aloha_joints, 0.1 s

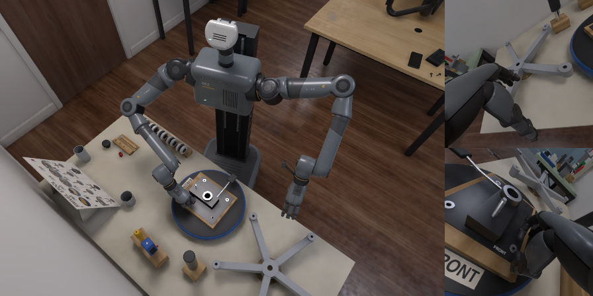R joints 42 49 -67 102 68 -41 -16, 520 -53 85, 0 0 -100, 32 95 0, 10, tips 17 28 108, 26 65 108, 6 43 74, -13 40 66. L joints 63 118 -101 115 -92 14 -166, 420 427 201, -1 0 -100, -100 0 1, 96, tips 17 13 122, 29 -106 123, 6 -107 125, -18 -107 121. Torso joints 612. Base. Camera 1021 329 1516, -50 -18 -84, -33 94 -1
[1.099, 2.066, -1.767, 2.008, -1.609, 0.247, -2.900, 1.00, 0.017, 0.013, 0.122, 0.029, -0.106, 0.123, 0.006, -0.107, 0.125, -0.018, -0.107, 0.121, 0.729, 0.852, -1.169, 1.785, 1.182, -0.714, -0.272, 0.10, 0.017, 0.028, 0.108, 0.026, 0.065, 0.108, 0.006, 0.043, 0.074, -0.013, 0.040, 0.066, 0.612, 0.000, 0.000, 0.000]

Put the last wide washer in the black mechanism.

[1.099, 2.068, -1.766, 2.011, -1.613, 0.248, -2.897, 1.00, 0.017, 0.013, 0.122, 0.029, -0.106, 0.123, 0.006, -0.107, 0.125, -0.018, -0.107, 0.121, 0.718, 0.938, -1.139, 1.877, 1.213, -0.733, -0.269, 0.10, 0.017, 0.028, 0.107, 0.026, 0.065, 0.108, 0.006, 0.044, 0.075, -0.013, 0.040, 0.066, 0.612, 0.000, 0.000, 0.000]
